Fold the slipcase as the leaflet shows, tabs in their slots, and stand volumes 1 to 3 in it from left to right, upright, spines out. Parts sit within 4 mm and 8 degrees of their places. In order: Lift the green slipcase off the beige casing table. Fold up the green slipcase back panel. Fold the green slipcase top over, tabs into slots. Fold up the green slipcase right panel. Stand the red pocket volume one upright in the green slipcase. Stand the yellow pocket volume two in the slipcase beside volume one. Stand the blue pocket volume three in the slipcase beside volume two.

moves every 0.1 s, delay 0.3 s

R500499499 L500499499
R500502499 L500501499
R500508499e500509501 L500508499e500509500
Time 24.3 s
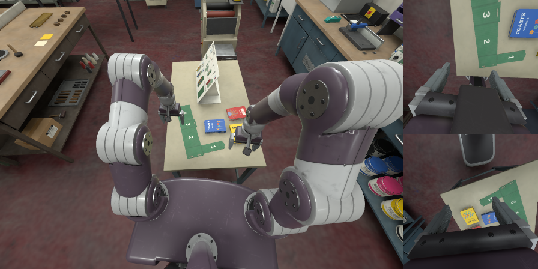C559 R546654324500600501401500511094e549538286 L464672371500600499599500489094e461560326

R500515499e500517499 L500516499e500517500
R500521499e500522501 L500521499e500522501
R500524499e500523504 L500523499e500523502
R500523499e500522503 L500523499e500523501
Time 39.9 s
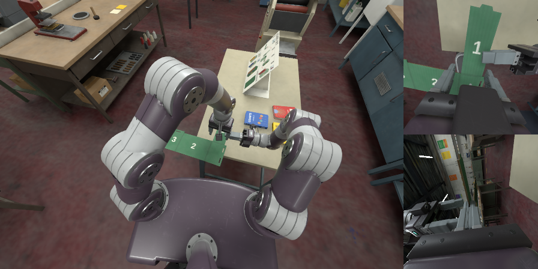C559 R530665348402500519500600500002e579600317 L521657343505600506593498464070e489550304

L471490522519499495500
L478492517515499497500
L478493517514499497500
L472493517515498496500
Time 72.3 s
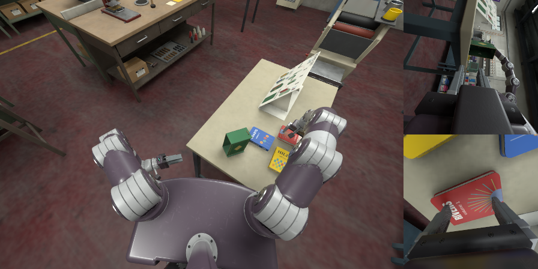C559 R641701368514598515428500570094e600602318 L474705333597500524500400500031e413637323

R466510529504502497500
R465510527504500497500
R463510525503497497500
R462510524503494498500
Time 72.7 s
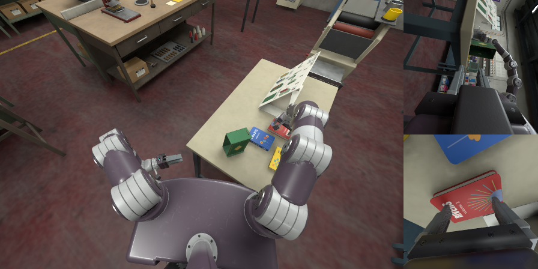C559 R629701382522595520435499576094e590602324 L474705333597500524500400500031e413637323

R460510522502491499500
R459510520502488499500
R461510517501486500500
R463511514500484501500
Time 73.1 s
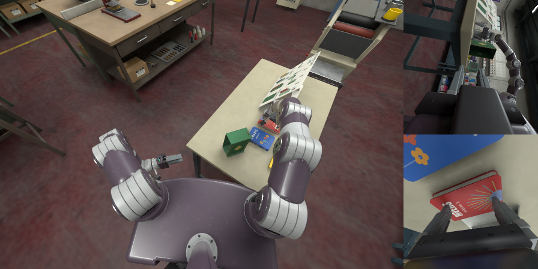C559 R612701395527593527431499572094e580604329 L474705333597500524500400500031e413637323

R466511511499483501500
R469511508499482502500
R472511504498482502500
R473511503498483502500
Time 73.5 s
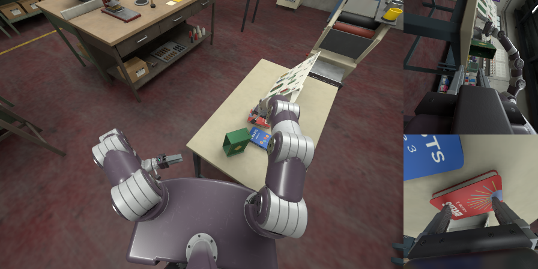C559 R596701403522592534417499556094e572604332 L474705333597500524500400500031e413637323

R475511501498483502500
R476511500498482501500
R476511499498482501500
R477511498498482502500
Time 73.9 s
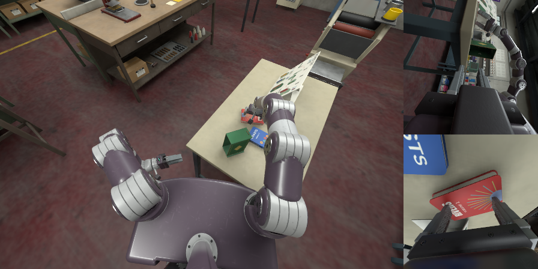C559 R585701407512592537406499533094e568604333 L474705333597500524500400500031e413637323

R479511497497482501500
R479511496497482501500
R479511495498482501500
R479511494498482501500
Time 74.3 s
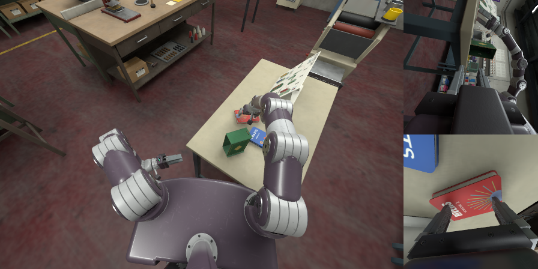C559 R577701408504592538401499511094e566603333 L474705333597500524500400500031e413637323

R479511493498483501500
R479511492498482501500
R479511491498482501500
R480511491498482501500
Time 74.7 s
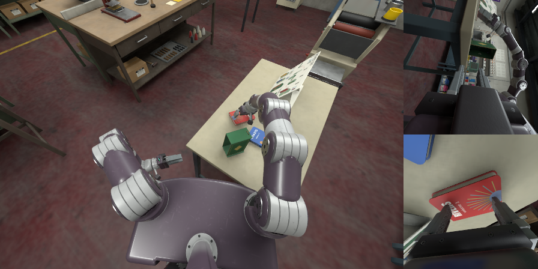C559 R568701408493593536402500482094e564603334 L474705333597500524500400500031e413637322

R480511490497482501500
R479511489497482501500
R479511489498482501500
R479511488498482501500
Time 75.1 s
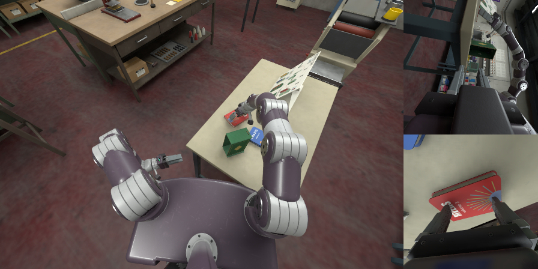C559 R560701406485593533409500457094e562604333 L474705333597500524500400500031e413637322

R479511487497483500500
R479511486497483500500
R479511485497482500500
R479511484497482499500
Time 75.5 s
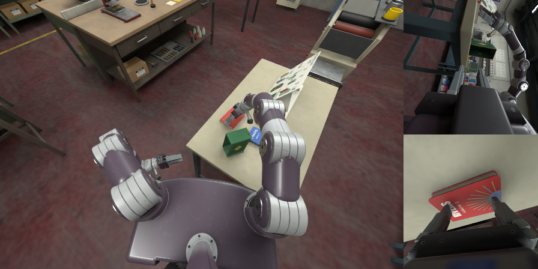C559 R552701403478594527423500436094e560604333 L474705333597500524500400500031e413637322

R480511484497482499500
R480511483497483499500
R480511482496483497500
R480511482496483496500
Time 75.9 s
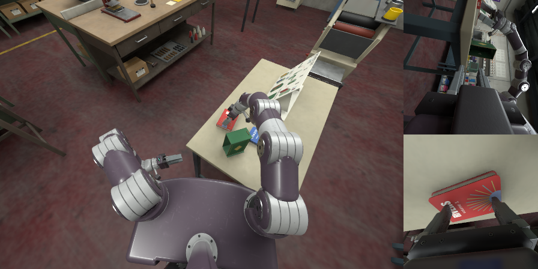C559 R545701400475595520439501420094e557604333 L474705332597500524500400500031e413637322

R481511482496484495500
R482511482496485494500
R483511482496485492500
R485511482496486490500
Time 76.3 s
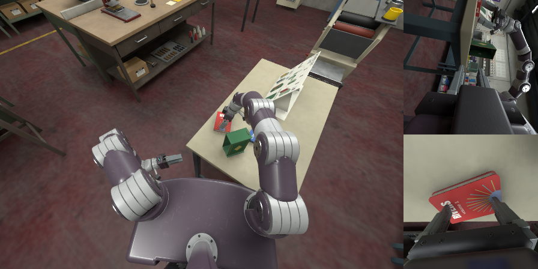C559 R536701394477597510464501407094e552604334 L474705332597500524500400500031e413637322

R486511482496487490500
R486511482497487491500
R485511480497486493500
R485510478498484495500
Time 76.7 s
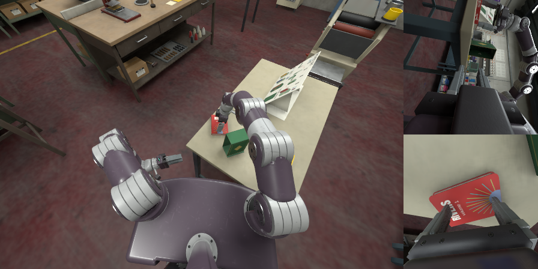C559 R529702389490599502484501401093e544602333 L474705333597500524500400500031e413637322

R484510476498483498500
R484510475498483500500
R484510473498483500500
R484510472498483500500
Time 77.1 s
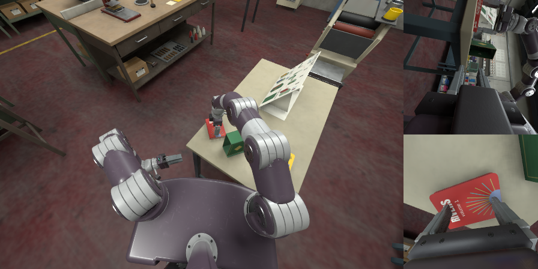C559 R522702382500600501506501400093e536600331 L474705332597500524500400500031e413637322

R485510470498483500500
R486510470498483499500
R486510469498483499500
R487510468498483499500
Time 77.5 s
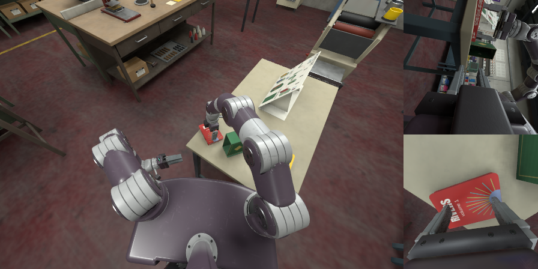C559 R515702373500600501532501405093e531595328 L474705332597500524500400500031e413637322

R488510466498483499500
R488510465498483499500
R489510463498483499500
R491510463498484499500
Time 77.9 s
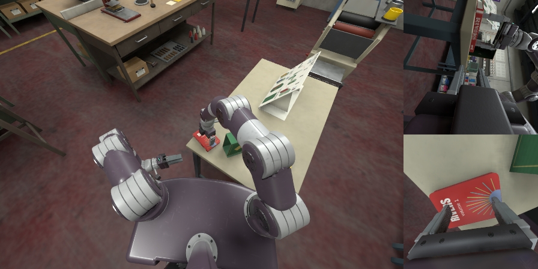C559 R508702362500600501555501416093e526591323 L474705332597500524500400500031e413637322

R493510466498486499500
R495510470498488499500
R497510476498491499500
R500510482499495499500
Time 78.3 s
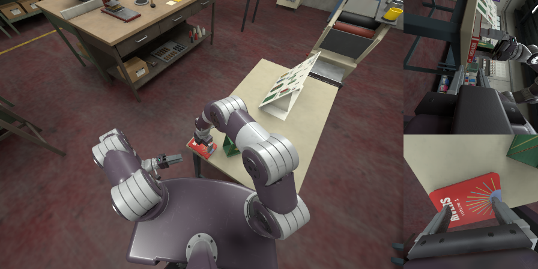C559 R502702349500600501574501432093e521586317 L474705332597500524500400500031e413637322

R501510487499497499500
R502510490
hold
hold
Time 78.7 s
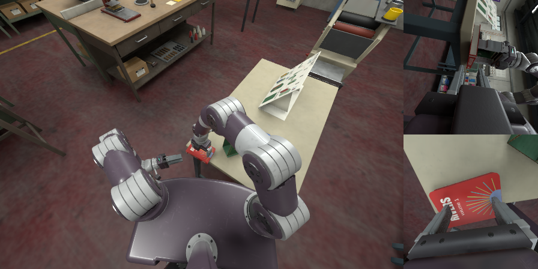C559 R500702343500600501581501441093e518584314 L474705332597500524500400500031e413637322

R503510492
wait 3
R503501494 L504499502500500500519
R502490495 L508499506
R500476501 L513498510500499500500
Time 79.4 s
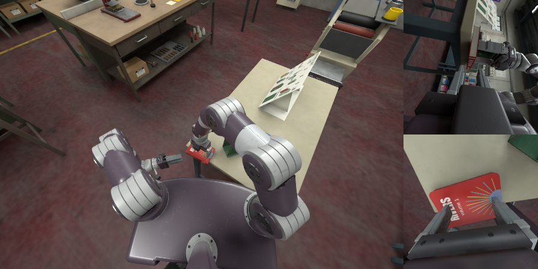C559 R500702342500600501581501442093e518584313 L474705332597500524500400500031e413637322

R500468502501500500500 L516497513
R500472501 L517498513500498500500
R499481500 L516498513
R500491500 L512498511
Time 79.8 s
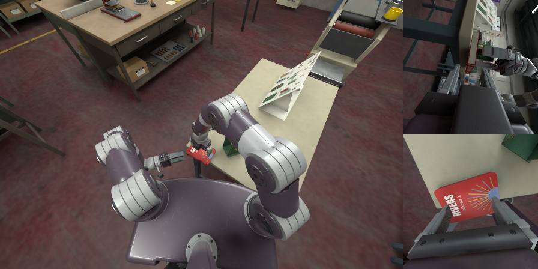C559 R500695341500600501581500442094e519579311 L478705336597500525500400500050e417636325

L509499508500499500500
hold
hold
hold
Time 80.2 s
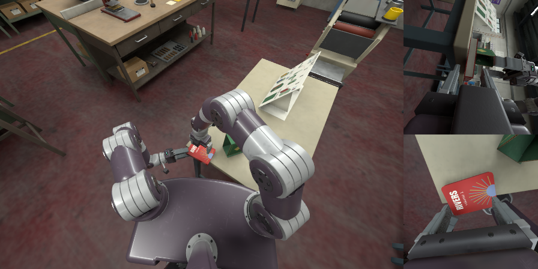C559 R500689342500600501581501442094e520573309 L484704341597500526500400500050e424636330

L501499499
hold
R502500499
hold
hold
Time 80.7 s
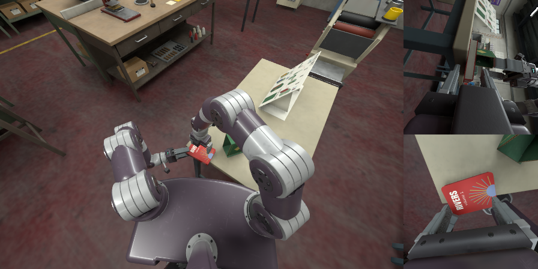C559 R500689342500600501581501442094e520573309 L484704342596500527500400500050e425636330

hold
L501499499501500500460
L501499499501500500460
L501500499500500500460
L500500499500500500480
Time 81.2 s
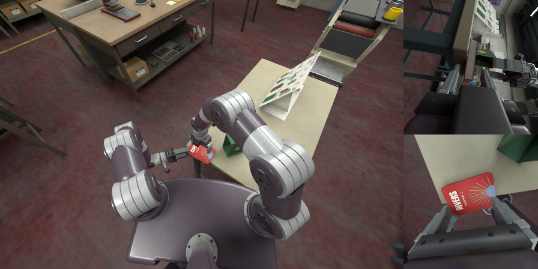C559 R500689342500600501581501442094e520573309 L484704342596500527500400500050e425636330

hold
hold
hold
hold
R503492500500505500460
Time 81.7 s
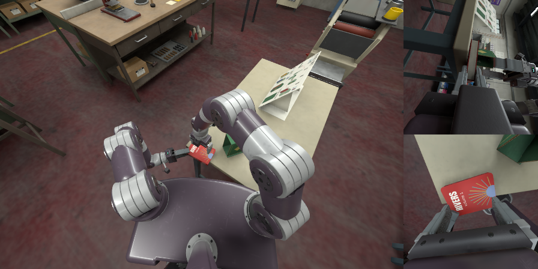C559 R500689342500600501581501442094e520573309 L484705342596500527500400500019e425636330

R506484500500512500460
R510482499500521500460
R513484499500529500460 L501497499
R514485500500533500460 L502490499
R515486500500533500482 L503481500501500500500
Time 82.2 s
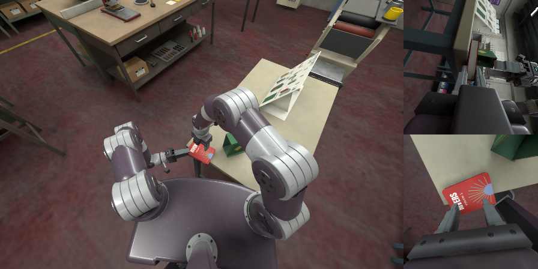C559 R501685342500600501573501432054e522571308 L484705342596500527500400500019e425636330

R515486500500533500500 L508475500504502504500
R515486500500533499500 L513473501508505509500
R515486499500532499500 L517473502512508513500
R514485499500532500500 L519474502515510515500
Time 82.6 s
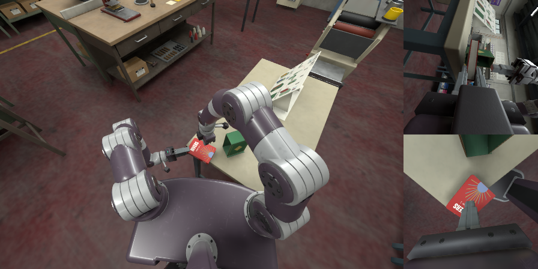C559 R508678342500600501532501405000e526565306 L485699342596502527502400499019e425632331

R514485500500533500500 L517476500516510516500
R515486500500533500500 L514478498517510516500
R515486500500533499500 L511479496518510515500
R514486500500533499500 L510480496518510514500
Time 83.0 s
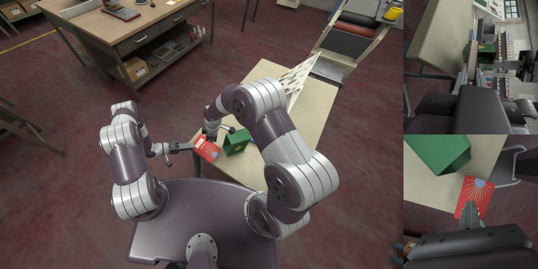C559 R513672343500600501482501402000e531560304 L492689343597519517523405479019e432611337

R514490499500533500500 L509481496518510514500
R514493499500533500500 L508483496518509514500
R515496500500532500500 L508485496519509513500
R514498500500532500500 L507487496519510512500
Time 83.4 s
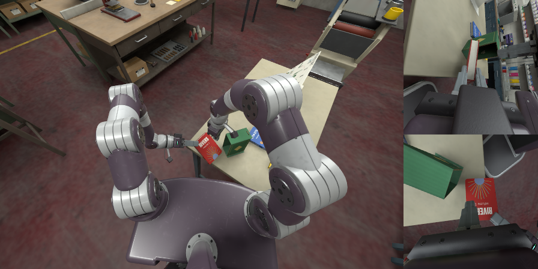C559 R520666343500600500437501423000e535556301 L497680342591539511539423450019e441591336

R514499500500533499500 L506488495519510512500
R514499500500533499500 L506489495520509511500
R514499499501533500500 L505490494520509510500
R514500499501533500500 L505490493520510510500
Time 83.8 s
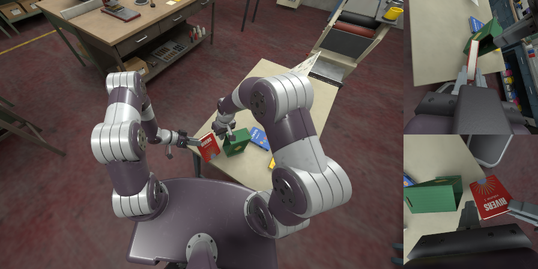C559 R525665343500600500410500457000e538554301 L499675341584553512544446428019e450575331

R514500500500533500500 L506489491521510509500
R514499500500533500500 L508489488520509508500
R514499500500532499500 L513495479512506505500
R514499500500532499500 L519501471
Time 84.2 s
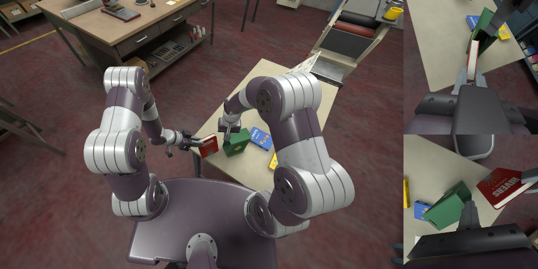C559 R532665344500600500401500513000e541554301 L502670338575563520538484409019e456566323

R514499500501533500500 L518503475
R514499500501533500500 L513504484
R513499500500533499500 L508502492
R513499500500532499500 L504500496
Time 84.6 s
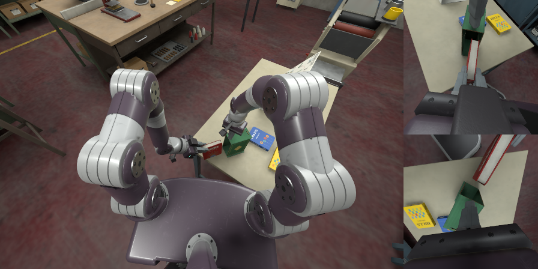C559 R538665345500600500419500559000e544554302 L508670329573564524532500405019e464563316

R510499499500526500500
R507499499500518500500
R504503499501509499500
R502507499501503499500
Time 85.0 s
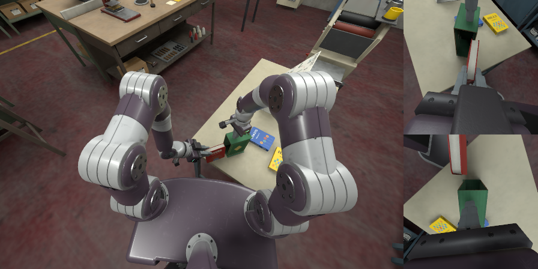C559 R544665345500600500457500590000e547554301 L511671326573564524531500405019e468564315

R500508499
R500506499
R500503499
R500504499
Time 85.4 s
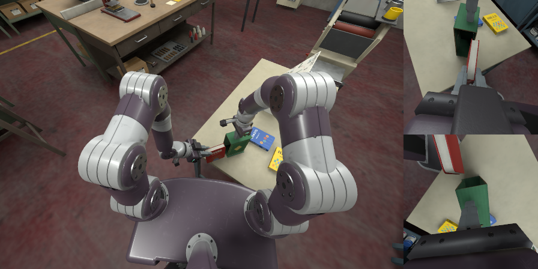C559 R545667345500600500469500595000e548554302 L511671326573564524531500405019e468564315

hold
hold
L500501506
R500503498 L501502512500499501500
L501502513
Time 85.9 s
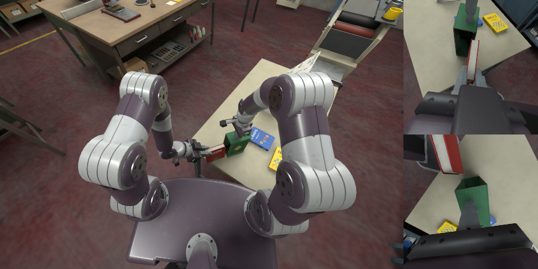C559 R545668346500600501468499595000e548555304 L511671326573564524531500405019e468564316

L502501513500500501500
L501502513500500501500
L502502512499500501500
L506501509499500502500
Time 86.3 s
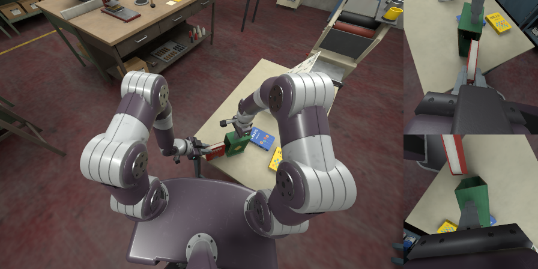C559 R545668345500600501468499595000e548555303 L511672330572565524532500405019e469565317

L510500505499500503500
L511499503500500503500
L510499503500500503500
L510499505499500502500
